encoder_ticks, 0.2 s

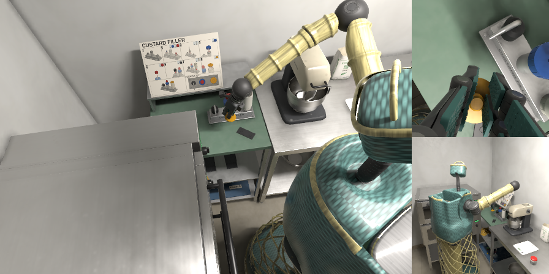R joints 118 30 53 118 83 52 72, 691 -34 176, 30 9 -95, 28 -96 -1, 17. Torso joints 778. Base. Camera 18 475 1213, 49 -26 -83, -57 -82 -8
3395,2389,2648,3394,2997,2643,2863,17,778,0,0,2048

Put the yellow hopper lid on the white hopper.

3419,2428,2638,3377,3029,2658,2841,11,778,0,0,2048
